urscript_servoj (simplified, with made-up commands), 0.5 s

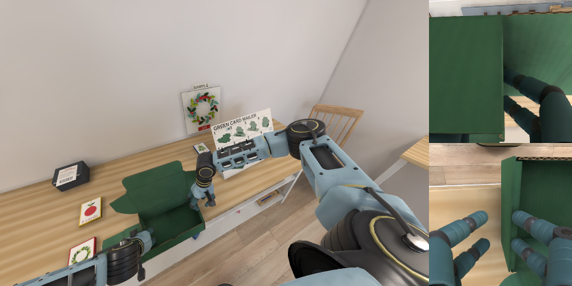R joints 86 44 -112 108 84 -60 -25, 424 -129 881, 0 16 -99, 1 99 16, 26, tips 19 -21 131, 19 21 130, -19 21 130, -19 -21 131. L joints 67 41 -112 118 20 -68 8, 423 112 827, 53 -4 -85, 7 100 0, 0, tips 18 7 130, 19 -5 130, -19 -7 130, -19 5 130. Torso joints 752. Base. Camera 125 -39 1463, 68 -36 -64, -47 -88 0
right: servoj([1.5085, 0.7736, -1.9480, 1.8786, 1.4641, -1.0388, -0.4443])
right: rq_move(197)
right: set_thumb([0.019, -0.021, 0.131])
right: set_index([0.019, 0.021, 0.130])
right: set_middle([-0.019, 0.021, 0.130])
right: set_ring([-0.019, -0.021, 0.131])
left: servoj([1.1739, 0.7075, -1.9630, 2.0600, 0.3473, -1.1908, 0.1369])
left: rq_move(255)
left: set_thumb([0.018, 0.007, 0.130])
left: set_index([0.019, -0.005, 0.130])
left: set_middle([-0.019, -0.007, 0.130])
left: set_ring([-0.019, 0.005, 0.130])
set_torso([0.752])
set_base([0.000, 0.000, 0.0000])

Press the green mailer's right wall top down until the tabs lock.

right: servoj([1.5483, 0.7265, -1.9412, 1.8917, 1.4692, -1.1140, -0.3706])
right: rq_move(192)
right: set_thumb([0.019, -0.021, 0.130])
right: set_index([0.019, 0.022, 0.132])
right: set_middle([-0.019, 0.021, 0.132])
right: set_ring([-0.019, -0.022, 0.131])
left: servoj([1.1762, 0.7114, -1.9625, 2.0644, 0.3485, -1.1913, 0.1342])
left: set_thumb([0.018, 0.003, 0.127])
left: set_index([0.019, 0.003, 0.126])
left: set_middle([-0.018, -0.001, 0.126])
left: set_ring([-0.018, -0.001, 0.126])
set_torso([0.751])
set_base([0.000, 0.000, 0.0001])
